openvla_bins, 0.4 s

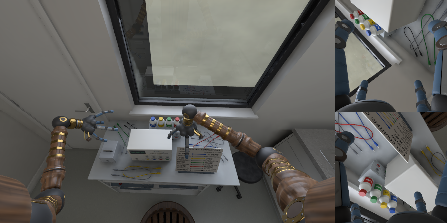R 118 182 943, 0 64 77, -100 0 0, 195, tips 0 -110 179, 146 0 158, 0 109 179, -146 0 158. L -438 107 992, 63 14 76, -21 98 0, 195, tips 0 110 179, 110 0 179, 0 -110 179, -110 0 179. Base. Head 0 50. Camera 2010, 0 -64 -77

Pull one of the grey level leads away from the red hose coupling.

128 128 128 128 128 128 255 128 128 128 128 128 128 128 128 128 128 128 128 145 114 133 147 135 195 255 128 128 128 128 128 128 128 128 128 128 128 128 128 128 128 128 128
